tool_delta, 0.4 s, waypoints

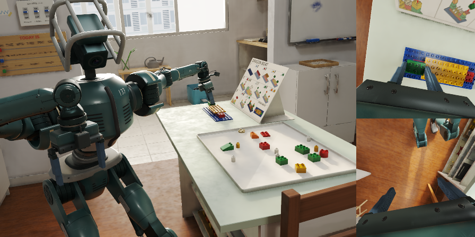R -276 376 775, 0 100 0, 72 0 70, 110. L 156 503 1850, 24 97 5, 21 0 -98, 47. Base. Camera 558, -2 31 95, 100 7 0

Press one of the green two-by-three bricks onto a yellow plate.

R500501500500500500500 L499500505499499500490 B500500500
